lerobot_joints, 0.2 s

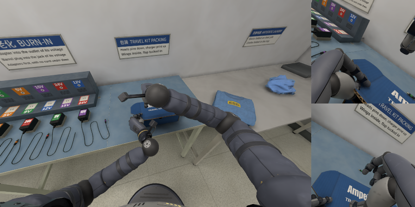R joints 64 12 -64 116 21 -97 67, 507 68 225, 26 15 -96, 94 18 28, 39, tips 15 10 124, 15 84 126, 6 43 74, -9 40 65, -21 39 59. L joints 12 13 -55 113 -61 -93 138, 507 104 101, 92 -12 -38, -21 -96 -20, 0, tips 0 -51 118, 18 -42 122, 7 -45 65, -10 -41 60, -22 -40 55. Torso joints 725. Head 1 46. Camera 128 5 588, 70 2 -72, 3 -100 0
{"right_j1.pos": 63.6, "right_j2.pos": 11.6, "right_j3.pos": -63.8, "right_j4.pos": 116.2, "right_j5.pos": 21.0, "right_j6.pos": -97.5, "right_j7.pos": 67.0, "right_grip.pos": 40, "right_thumb_x.pos": 15.4, "right_thumb_y.pos": 9.7, "right_thumb_z.pos": 124.3, "right_index_x.pos": 15.2, "right_index_y.pos": 83.8, "right_index_z.pos": 125.6, "right_middle_x.pos": 6.2, "right_middle_y.pos": 43.3, "right_middle_z.pos": 74.1, "right_ring_x.pos": -9.5, "right_ring_y.pos": 39.7, "right_ring_z.pos": 65.5, "right_little_x.pos": -21.1, "right_little_y.pos": 39.5, "right_little_z.pos": 59.0, "left_j1.pos": 11.8, "left_j2.pos": 13.2, "left_j3.pos": -54.5, "left_j4.pos": 113.4, "left_j5.pos": -61.5, "left_j6.pos": -92.6, "left_j7.pos": 138.1, "left_grip.pos": 0, "left_thumb_x.pos": 0.2, "left_thumb_y.pos": -51.1, "left_thumb_z.pos": 118.4, "left_index_x.pos": 18.3, "left_index_y.pos": -42.2, "left_index_z.pos": 122.4, "left_middle_x.pos": 6.5, "left_middle_y.pos": -44.8, "left_middle_z.pos": 65.2, "left_ring_x.pos": -9.8, "left_ring_y.pos": -41.4, "left_ring_z.pos": 60.2, "left_little_x.pos": -21.6, "left_little_y.pos": -40.3, "left_little_z.pos": 54.6, "t1.pos": 724.6, "pan.pos": 1.4, "tilt.pos": 45.9}

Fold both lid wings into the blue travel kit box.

{"right_j1.pos": 62.3, "right_j2.pos": 12.5, "right_j3.pos": -65.3, "right_j4.pos": 114.0, "right_j5.pos": 23.0, "right_j6.pos": -93.7, "right_j7.pos": 63.4, "right_grip.pos": 41, "right_thumb_x.pos": 15.2, "right_thumb_y.pos": 9.3, "right_thumb_z.pos": 124.6, "right_index_x.pos": 15.3, "right_index_y.pos": 83.8, "right_index_z.pos": 125.9, "right_middle_x.pos": 6.2, "right_middle_y.pos": 43.5, "right_middle_z.pos": 73.8, "right_ring_x.pos": -9.5, "right_ring_y.pos": 39.7, "right_ring_z.pos": 65.5, "right_little_x.pos": -20.9, "right_little_y.pos": 39.5, "right_little_z.pos": 59.1, "left_j1.pos": 12.5, "left_j2.pos": 11.6, "left_j3.pos": -54.2, "left_j4.pos": 111.6, "left_j5.pos": -60.5, "left_j6.pos": -93.1, "left_j7.pos": 137.1, "left_grip.pos": 1, "left_thumb_x.pos": 15.0, "left_thumb_y.pos": -48.4, "left_thumb_z.pos": 121.7, "left_index_x.pos": 18.2, "left_index_y.pos": -40.8, "left_index_z.pos": 121.7, "left_middle_x.pos": 6.7, "left_middle_y.pos": -43.6, "left_middle_z.pos": 68.9, "left_ring_x.pos": -9.9, "left_ring_y.pos": -41.4, "left_ring_z.pos": 60.0, "left_little_x.pos": -21.3, "left_little_y.pos": -40.4, "left_little_z.pos": 54.6, "t1.pos": 724.3, "pan.pos": 1.4, "tilt.pos": 45.9}
